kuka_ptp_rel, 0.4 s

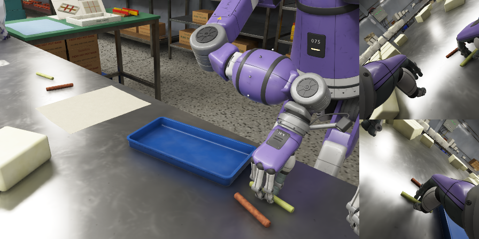R joints 82 -3 -94 86 21 -91 98, 449 140 15, 1 0 -100, 99 -11 1, 9, tips 15 34 125, 24 58 126, 6 58 126, -10 40 62. L joints 101 79 -98 109 68 -34 19, 484 330 94, 1 1 -100, -94 34 -1, 33, tips 15 -23 124, 24 -71 125, 6 -71 125, -10 -40 66. Torso joints 446. Base. Camera 962 394 466, -62 -64 -46, -72 70 0

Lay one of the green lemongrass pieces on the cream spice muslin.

R: PTP_REL {A1 0.40, A2 0.18, A3 0.35, A4 1.07, A5 0.05, A6 -0.91, A7 0.00}
R: GRIP(0.0)
R: SET_thumb({thumb_x -0.9, thumb_y -0.9, thumb_z -0.2})
R: SET_ring({ring_x 0.0, ring_y 0.5, ring_z -3.1})
L: PTP_REL {A1 0.00, A2 0.04, A3 0.01, A4 0.07, A5 -0.06, A6 -0.01, A7 0.05}
L: GRIP(33.1)
